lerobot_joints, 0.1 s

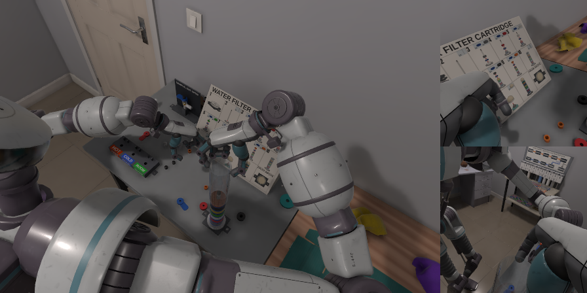R joints 47 75 -8 128 129 -95 -32, 375 -303 399, -31 1 -95, 0 100 1, 37, tips 22 18 144, 23 97 145, 9 55 79. L joints 70 30 -66 119 54 -66 39, 532 -137 173, -24 -23 -94, -71 71 0, 38, tips 23 -18 143, 23 -98 144, 9 -55 93. Torso joints 501. Base. Camera -24 -402 1063, 57 15 -81, 31 -95 4
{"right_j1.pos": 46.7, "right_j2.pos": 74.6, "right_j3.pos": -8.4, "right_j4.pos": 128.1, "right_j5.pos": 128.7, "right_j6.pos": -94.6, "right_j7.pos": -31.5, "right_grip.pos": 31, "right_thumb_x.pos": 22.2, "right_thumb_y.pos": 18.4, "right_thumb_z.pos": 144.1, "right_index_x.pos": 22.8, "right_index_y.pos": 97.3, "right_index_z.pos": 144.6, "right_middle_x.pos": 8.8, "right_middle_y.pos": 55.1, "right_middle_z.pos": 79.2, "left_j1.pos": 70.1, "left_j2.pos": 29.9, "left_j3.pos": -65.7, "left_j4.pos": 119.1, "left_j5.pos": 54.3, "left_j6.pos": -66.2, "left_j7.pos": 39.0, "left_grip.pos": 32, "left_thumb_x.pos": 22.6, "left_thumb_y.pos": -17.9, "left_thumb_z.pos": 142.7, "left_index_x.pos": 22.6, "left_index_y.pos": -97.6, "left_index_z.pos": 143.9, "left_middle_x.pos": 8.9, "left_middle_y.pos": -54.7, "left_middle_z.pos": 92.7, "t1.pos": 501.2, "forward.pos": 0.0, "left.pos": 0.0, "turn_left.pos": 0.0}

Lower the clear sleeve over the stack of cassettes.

{"right_j1.pos": 45.8, "right_j2.pos": 74.7, "right_j3.pos": -8.2, "right_j4.pos": 128.3, "right_j5.pos": 128.2, "right_j6.pos": -94.3, "right_j7.pos": -32.0, "right_grip.pos": 18, "right_thumb_x.pos": 22.4, "right_thumb_y.pos": 25.3, "right_thumb_z.pos": 143.5, "right_index_x.pos": 23.7, "right_index_y.pos": 89.6, "right_index_z.pos": 143.5, "right_middle_x.pos": 8.8, "right_middle_y.pos": 55.1, "right_middle_z.pos": 79.1, "left_j1.pos": 70.1, "left_j2.pos": 29.9, "left_j3.pos": -65.7, "left_j4.pos": 119.1, "left_j5.pos": 54.3, "left_j6.pos": -66.2, "left_j7.pos": 39.0, "left_grip.pos": 32, "left_thumb_x.pos": 22.5, "left_thumb_y.pos": -17.8, "left_thumb_z.pos": 142.7, "left_index_x.pos": 21.9, "left_index_y.pos": -97.6, "left_index_z.pos": 144.0, "left_middle_x.pos": 8.9, "left_middle_y.pos": -54.7, "left_middle_z.pos": 92.9, "t1.pos": 501.2, "forward.pos": 0.0, "left.pos": 0.1, "turn_left.pos": 0.0}
